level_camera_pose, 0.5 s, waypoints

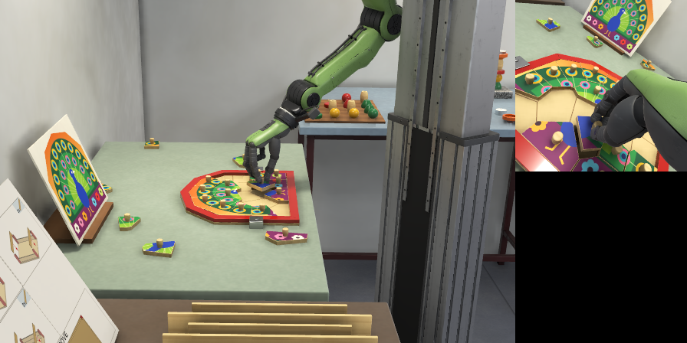R 17 575 1571, -2 98 -17, -96 -7 -27, 4, tips 15 38 125, 24 58 126, 7 56 125, -11 42 57. Base. Camera 1404, 0 34 94, 100 -1 0
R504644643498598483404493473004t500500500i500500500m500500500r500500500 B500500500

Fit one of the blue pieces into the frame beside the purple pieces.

R504645643500599485404495472000t501508498i499494498m500498499
